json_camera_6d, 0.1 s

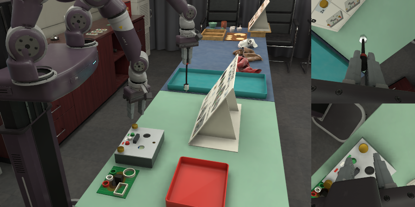R -79 37 1100, -9 82 56, 78 -29 56, 40. L 148 -201 1319, 3 89 45, -95 16 -26, 13. Base. Camera 1451, -3 -89 -45
{"right": {"position": [-0.079, 0.037, 1.100], "rotation": [-0.624, -0.488, 0.610, 0.775, -0.293, 0.559], "gripper": 0.040}, "left": {"position": [0.148, -0.201, 1.319], "rotation": [0.308, 0.415, -0.856, -0.951, 0.164, -0.262], "gripper": 0.013}, "base": [0.000, 0.000, 0.000]}

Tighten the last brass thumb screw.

{"right": {"position": [-0.080, 0.040, 1.103], "rotation": [-0.630, -0.356, 0.690, 0.777, -0.291, 0.559], "gripper": 0.040}, "left": {"position": [0.148, -0.201, 1.318], "rotation": [0.307, 0.415, -0.857, -0.951, 0.164, -0.261], "gripper": 0.000}, "base": [0.000, 0.000, 0.000]}
